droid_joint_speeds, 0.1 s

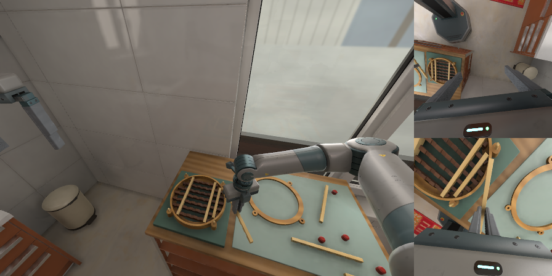R joints 80 38 -103 121 -107 78 71, 479 -158 104, -1 0 -100, 24 -97 0, 11. L joints 128 67 -99 109 113 -110 45, 475 426 499, 0 0 -100, 0 100 0, 128. Torso joints 800. Base. Camera 143 -5 741, 80 -6 -59, -7 -100 0

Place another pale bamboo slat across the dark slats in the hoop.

[-0.01, -0.42, 0.17, -0.40, 0.11, 0.15, 0.73, 1.00, 0.00, 0.00, 0.00, 0.00, 0.00, 0.00, 0.00, 0.00, 0.000, 0.000, 0.000, 0.00]
